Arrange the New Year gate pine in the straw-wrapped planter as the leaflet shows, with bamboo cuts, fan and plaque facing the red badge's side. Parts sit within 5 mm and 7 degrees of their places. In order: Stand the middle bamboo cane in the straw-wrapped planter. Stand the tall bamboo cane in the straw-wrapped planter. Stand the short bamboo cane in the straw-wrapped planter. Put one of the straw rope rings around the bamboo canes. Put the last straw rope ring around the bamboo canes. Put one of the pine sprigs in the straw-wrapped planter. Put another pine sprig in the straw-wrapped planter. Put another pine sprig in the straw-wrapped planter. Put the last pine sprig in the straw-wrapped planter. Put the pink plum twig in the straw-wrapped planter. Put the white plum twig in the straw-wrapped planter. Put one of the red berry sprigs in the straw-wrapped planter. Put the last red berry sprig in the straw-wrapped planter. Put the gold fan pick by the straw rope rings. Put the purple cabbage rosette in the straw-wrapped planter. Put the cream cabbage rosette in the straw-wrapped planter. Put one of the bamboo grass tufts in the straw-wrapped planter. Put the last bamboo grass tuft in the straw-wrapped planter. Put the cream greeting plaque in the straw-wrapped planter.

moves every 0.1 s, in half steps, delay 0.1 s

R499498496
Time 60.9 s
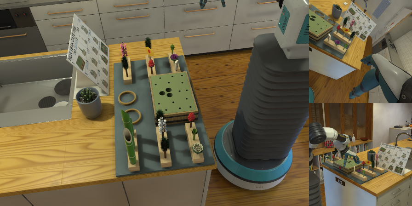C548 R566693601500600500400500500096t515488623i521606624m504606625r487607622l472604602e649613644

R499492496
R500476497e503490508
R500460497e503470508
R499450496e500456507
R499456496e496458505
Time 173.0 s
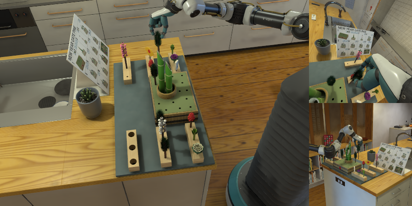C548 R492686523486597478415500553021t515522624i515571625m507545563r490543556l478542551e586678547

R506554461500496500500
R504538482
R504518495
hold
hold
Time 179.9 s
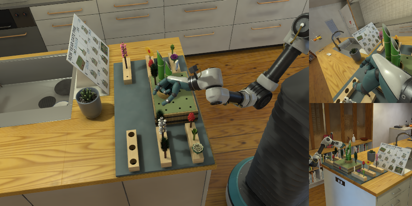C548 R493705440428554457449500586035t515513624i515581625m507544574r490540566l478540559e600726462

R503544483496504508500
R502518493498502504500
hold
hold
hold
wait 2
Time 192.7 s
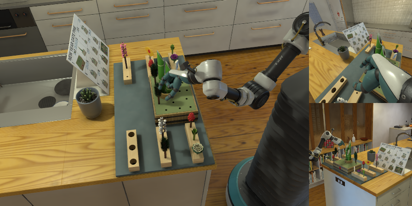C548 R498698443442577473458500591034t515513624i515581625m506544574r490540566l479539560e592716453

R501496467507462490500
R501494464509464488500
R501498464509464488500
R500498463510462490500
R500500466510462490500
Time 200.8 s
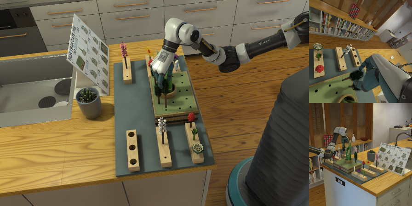C548 R498698458500600500438500422022t515521624i515571625m506545563r490543556l478542551e570701495

R503520500
R503522500
R503510500
R504506499
R504504499
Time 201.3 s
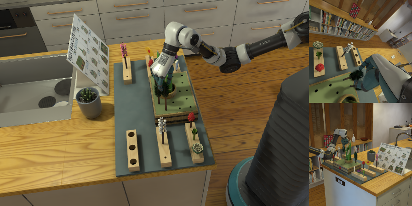C548 R498703459500600500438500422022t515521624i515571625m506545563r490543556l478542551e572703496

hold
R502498499
hold
hold
hold
R504502499
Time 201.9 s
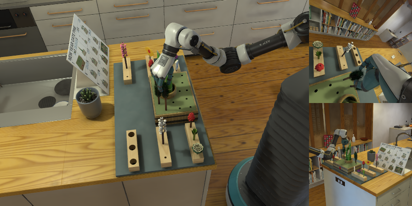C548 R498704459500600500438500422022t515521624i515571625m506545563r490543556l478542551e572703496

R504512499
R504528499
R504538499
R504534499
R502522499t501510498i501491498
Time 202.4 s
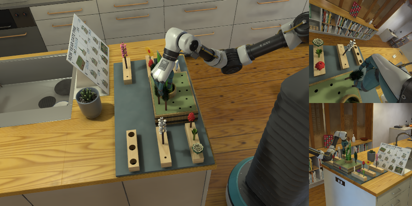C548 R498710459500600500438500422022t515521624i515571625m506545563r490543556l478542551e574706497

R502510499t500503500i500497500
Rt500499500i500501500
Rt500497500i500503500
Rt500495500i500505500
Rt500495500i500506500m500499505r500498504l500499504
Rt500497500m500498507r500499504l500499503
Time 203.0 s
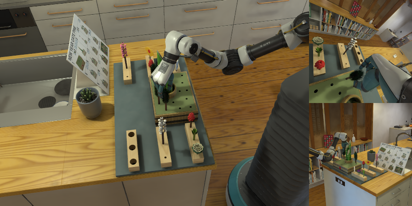C548 R498713458500600500438500422027t515518624i515574625m506545563r490543556l478542551e575708498

Ri500502500m500498508r500498507l501498506
Rt500501500m500500506r500500504l500499503
Rm500501505r500500504
Rr500500502l500500502
Rr500500502
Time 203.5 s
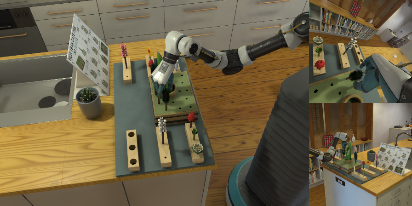C548 R498713459500600500438500422030t515515624i515578626m506543572r490541563l478539556e575708498

hold
Rr500499501l501500502
Rr500499501
hold
R504494499t500501500i500499500r500500501
R504472499
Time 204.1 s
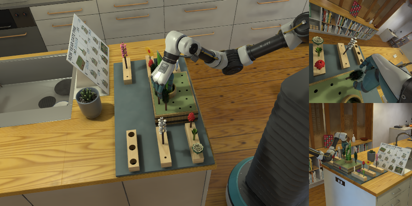C548 R498713459500600500438500422030t515516624i515578626m506544574r490540565l479539559e575708498

R504446499
R499434498497504500500
R493440500498508497500
R482444506494518492500
R472444513490528490500
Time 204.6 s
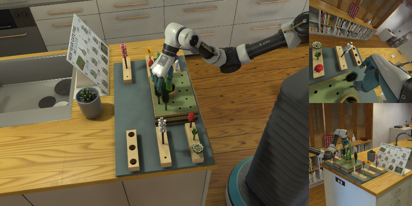C548 R497702459501600499436500423029t515516625i515577626m506544574r490541566l479539560e571702496

R467446519487536489500
R466450525487538489500
R464454529486536491500
R465458533486536491500
R464462539484536492500
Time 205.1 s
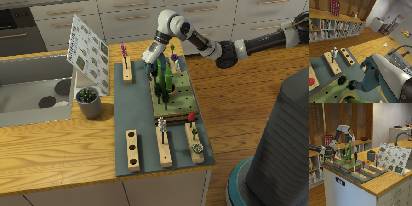C548 R489690463509599487417500444029t515516625i515577626m506544574r490541566l479539560e566692494

R464464542485536493500
R463466547484536495500
R465470550484536495500
R464476556482536496500
R465478558483536497500
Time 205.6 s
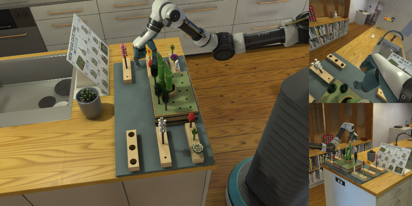C548 R479682474509595470404500473029t515516625i515577626m506544574r490541566l479539560e563683497

R465482563483536500500
R465484568483536500500
R468490571481534501500
R467494574481534501500
R468500578482536503500
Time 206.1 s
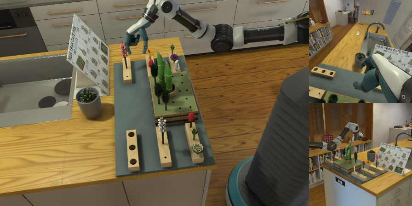C548 R469679490499589454400500503029t515516625i515577626m506544574r490541566l479539560e563678504

R469502580482536503500
R473508577482536506500
R474512579482536506500
R475520581482536509500
R477522579482536509500
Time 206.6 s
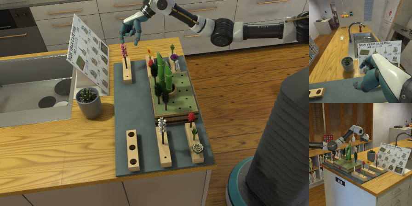C548 R459681509480580443406500533029t515516625i515577626m506544574r490541566l479539560e564676512

R477526577483536510500
R479528575484536512500
R482534570484536512500
R485538568485536513500
R487540564485536513500
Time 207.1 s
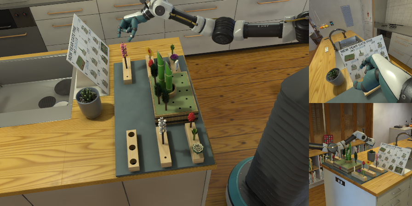C548 R451688529456568442420500560029t515516625i515577626m506544574r490541566l479539560e568680519

R488542558486536515500
R489546553486536515500
R492550546489534516500
R495548534491528514500
R500542520494522512500
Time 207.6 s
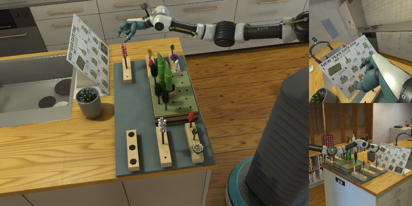C548 R446699544432555451442500581029t515516625i515577626m506544574r490541566l479539560e570686520

R504526509498514507500
R506510501
hold
hold
hold
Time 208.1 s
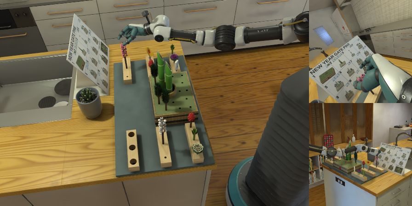C548 R445706548425550457451500587029t515516625i515577626m506544574r490541566l479539560e570689518

hold
hold
R509494496
hold
R510494497
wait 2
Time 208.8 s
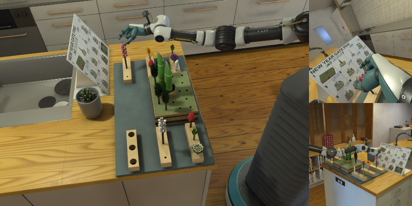C548 R445706547425550457451500587029t515516625i515577626m506544574r490541566l479539560e571690519

hold
R506508498
R506520498
R506528498
R507528500
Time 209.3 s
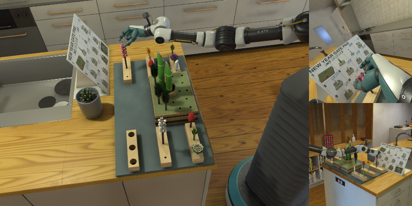C548 R445709547425550457451500587029t515516625i515577626m506544574r490541566l479539560e571690519

R509524498
R508518497
R508510497
hold
hold
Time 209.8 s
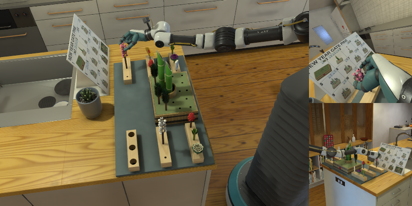C548 R445715548425550457451500587029t515516625i515577626m506544574r490541566l479539560e570690517

Rt500506500i500494500
Rt500512500i500488500
Rt500512500i500487500
Rt500505500i500497500
Rt501504498i501495498m500500499r500500499l500500499
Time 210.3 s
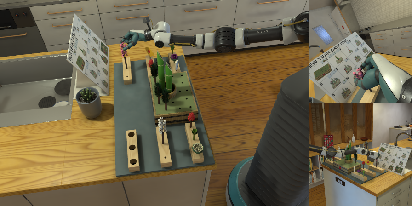C548 R445715548425550457451500587016t515525625i515568626m506544574r490541566l479539560e570690517

Rt501510497i502489497m500500497r500500497l500500497
Rt501514496i502485496
Rm500500497r500500497
Rt501514497m500500497r500500497l501501498
Rm500500497l501501498
Rm500500497r500500497l501501498
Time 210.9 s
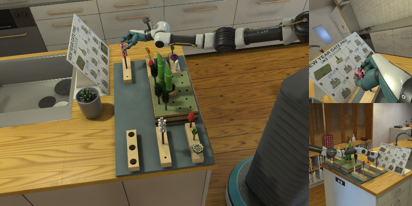C548 R445715548425550457451500587015t515526624i516567625m506544570r490540562l479540556e570690517

Rm500500497r500500497l500500498
R508480497
R508456497m500500497r500501497l500500498
R509434498
R509428498
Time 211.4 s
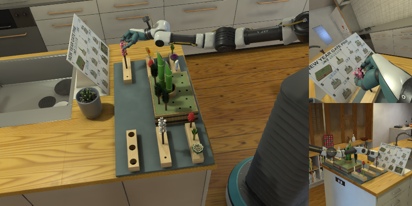C548 R445712547425550457451500587015t515526624i515567625m506544566r490541558l479540553e571690518

R509428496m500501498r499501499l500501499
R509434488
R515434469500502500500
R523430443498506501500r500501499l500501499
R532428422500508500500
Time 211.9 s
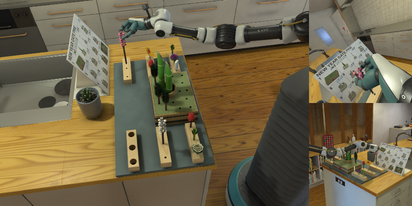C548 R446695545424550458451500587015t515526624i515567625m506545563r490542557l478541552e572690522

R536430411500510500500
R542436405500512500500
R546440404498514501500
R548442403500514500500
R550442406500516500500
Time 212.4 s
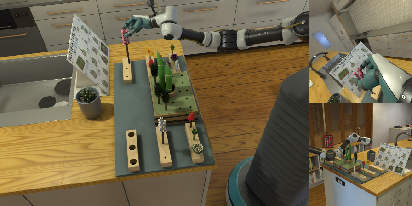C548 R455680524420550466460500592015t515526624i515567625m506545563r490543556l478542551e574696519

R553444406500518500500
R556444407499518498500
R560446409499520498500
R565446410500522500500
R571450411500524500500
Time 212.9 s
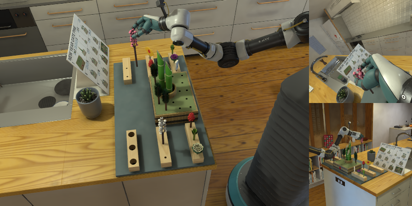C548 R468666503416550478475500597015t515526624i515567625m506545563r490543556l478542551e570700499

R573454414500526500500
R580460416500528500500
R585468420502530499500
R587484426502532499500
R587504436500532500500
